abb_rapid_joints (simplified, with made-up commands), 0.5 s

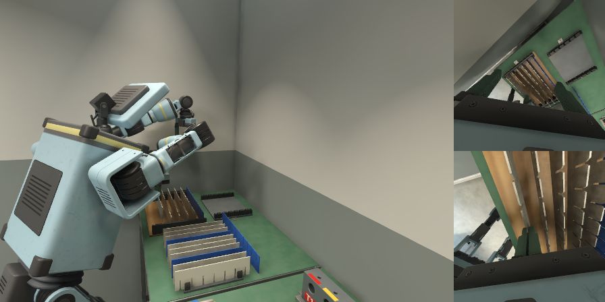R joints 136 5 -114 110 -73 65 38, 361 14 85, -3 -4 -100, 85 -53 0, 2. L joints 132 -1 -72 30 85 -115 40, 617 87 340, -1 0 -100, 12 -99 0, 110. Torso joints 433. Base. Camera -407 -979 580, 78 59 -20, 61 -79 3
T_ROB_R: MoveAbsJ [135.9,5.4,-113.9,110.3,-72.8,65.5,37.9], v10, fine, tool0;
T_ROB_R: g_MoveTo 1.8;
T_ROB_L: MoveAbsJ [132.1,-1.3,-72.2,30.3,84.7,-115.0,40.1], v10, fine, tool0;
T_ROB_L: g_MoveTo 110.0;
Set_torso [432.9];
Set_base [0.0,0.0,0.0];

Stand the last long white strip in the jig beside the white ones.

T_ROB_R: MoveAbsJ [133.8,5.7,-116.7,112.6,-79.3,60.6,41.1], v60, fine, tool0;
T_ROB_R: g_MoveTo 0.0;
T_ROB_L: MoveAbsJ [132.1,-1.3,-72.2,30.2,84.7,-115.0,40.0], v10, fine, tool0;
